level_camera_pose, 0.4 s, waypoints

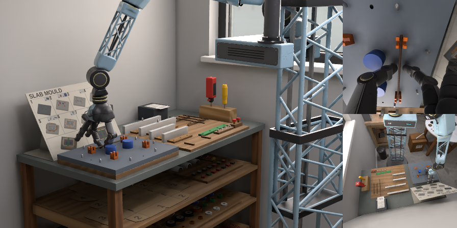R -281 620 2124, 4 100 5, -79 0 61, 11, tips 0 -18 175, 30 122 160, 0 17 178, -30 123 159. Base. Camera 1543, 0 23 97, 100 1 0
R430655781504600505421500561011t500500500i500500500m500500500r500500500 B500500500

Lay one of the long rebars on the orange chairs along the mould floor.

R431649783504600505420500560016t500497502i500503497r500502498
